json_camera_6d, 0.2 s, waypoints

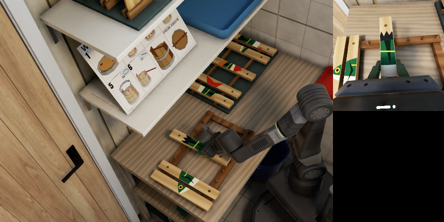R 165 166 1747, -37 23 90, 57 -71 42, 42. Base. Camera 1604, -14 -59 -80
{"arm": {"position": [0.165, 0.166, 1.747], "rotation": [-0.732, -0.670, -0.126, 0.574, -0.705, 0.416], "gripper": 0.042}, "base": [0.000, 0.000, 0.000]}

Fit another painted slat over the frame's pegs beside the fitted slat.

{"arm": {"position": [0.150, 0.216, 1.727], "rotation": [-0.729, -0.671, -0.137, 0.564, -0.701, 0.436], "gripper": 0.029}, "base": [0.000, 0.000, 0.000]}
